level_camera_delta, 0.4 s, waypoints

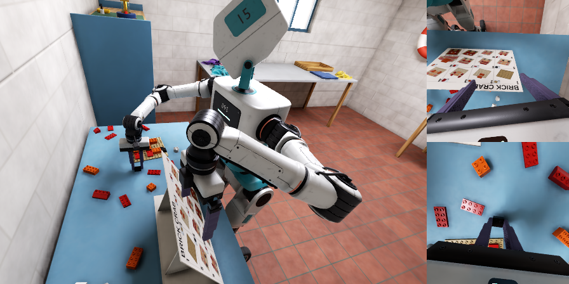R -297 746 770, 0 100 0, -96 0 -27, 30. L 10 463 327, 0 100 0, 47 0 -88, 128. Base. Camera 1533, 7 58 81, 99 -12 0

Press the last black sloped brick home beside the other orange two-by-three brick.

R509455540499521500470 L500500500500500500500 B500500500
